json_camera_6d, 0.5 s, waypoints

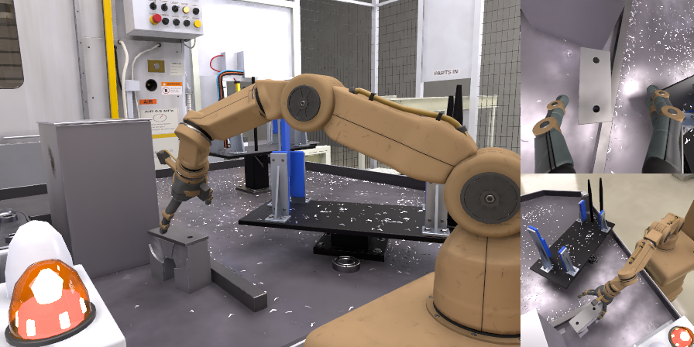R -155 80 786, -22 66 72, 61 -48 63, 102, tips 0 -59 122, 10 58 123, -10 58 123. Camera 365, -4 -98 -17
{"arm": {"position": [-0.155, 0.080, 0.786], "rotation": [-0.761, -0.579, 0.290, 0.608, -0.483, 0.630], "gripper": 0.102, "thumb": [0.000, -0.059, 0.122], "index": [0.010, 0.058, 0.123], "middle": [-0.010, 0.058, 0.123]}}

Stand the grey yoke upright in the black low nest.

{"arm": {"position": [-0.163, 0.106, 0.797], "rotation": [-0.757, -0.580, 0.300, 0.617, -0.483, 0.621], "gripper": 0.091, "thumb": [0.000, -0.053, 0.123], "index": [0.010, 0.052, 0.124], "middle": [-0.010, 0.052, 0.124]}}
